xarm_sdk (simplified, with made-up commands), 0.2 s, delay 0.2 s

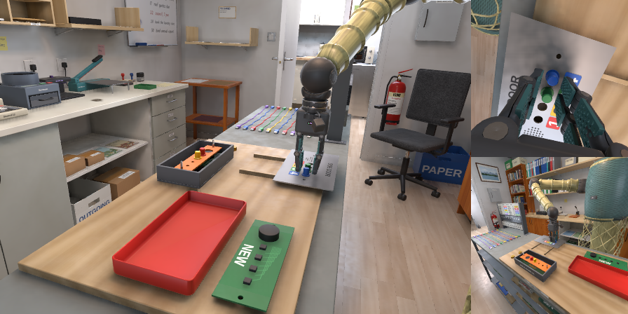R 579 -93 58, 0 0 -100, 95 32 0, 31. Camera 235 671 367, 57 -74 -34, -78 -62 3
arm.set_servo_cartesian([579.2, -92.7, 58.2, 179.8, 0.1, 108.5])
arm.set_gripper_position(232)

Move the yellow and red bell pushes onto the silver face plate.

arm.set_servo_cartesian([587.8, -88.3, 101.0, 179.8, 0.1, 108.5])
